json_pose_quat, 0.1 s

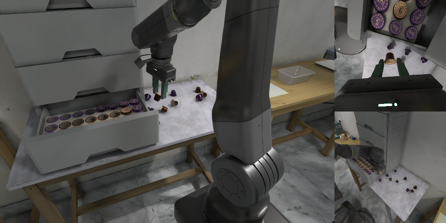R 487 16 168, 11 3 -99, 96 26 11, 36. Base. Camera -117 287 536, 74 -37 -57, -45 -89 -1
{"arm": {"position": [0.487, 0.016, 0.168], "rotation": [0.033, 0.607, 0.792, 0.045], "gripper": 0.036}, "base": [0.000, 0.000, 0.000]}

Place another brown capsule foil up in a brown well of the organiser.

{"arm": {"position": [0.489, 0.081, 0.184], "rotation": [0.115, 0.586, 0.802, -0.017], "gripper": 0.035}}
